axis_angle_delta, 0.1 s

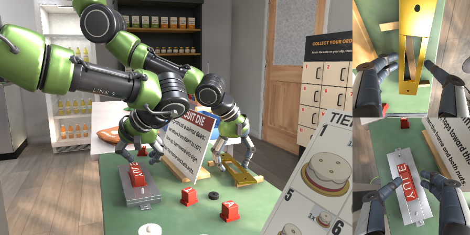R 330 56 81, 3 60 -80, 100 -5 0, 38, tips 0 -28 146, 12 27 146, -12 27 147. L 596 96 25, 0 0 -100, 100 3 0, 54, tips 0 36 145, 12 -35 146, -12 -35 146. Base. Camera 344 -605 328, 12 97 -21, 99 -12 -2

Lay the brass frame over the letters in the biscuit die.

right position: 0.1 -0.1 0.0; rotation: -0.12 -0.04 -0.99 0.5; gripper: 3.8; thumb: 0.0 0.0 0.0; index: 0.0 0.0 0.0; middle: 0.0 0.0 0.0
left position: 0.0 0.0 0.0; gripper: 4.4; thumb: 0.0 -0.6 0.0; index: 0.0 0.6 0.0; middle: 0.0 0.6 0.0
base: 0.0 0.0 0.0
